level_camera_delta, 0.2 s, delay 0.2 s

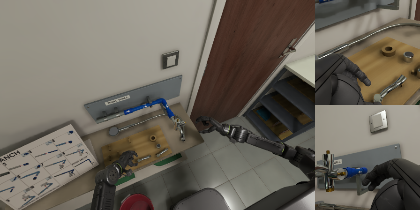R 208 690 357, -92 38 -9, -31 -58 75, 42, tips 13 12 104, 20 66 105, 5 67 105, -8 34 56, -18 33 50. L -128 774 211, 50 87 6, 11 0 -99, 18, tips 13 -18 105, 13 -61 105, 5 -36 62, -8 -34 55, -17 -33 50. Base. Camera 826, -2 81 59, 100 2 0

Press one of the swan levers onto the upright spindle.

R500500500500500500501t500500500i500500500m500500499l500500500 L507524501500499499495t500495500i500503500m500500500r500500500l500500500 B500500500
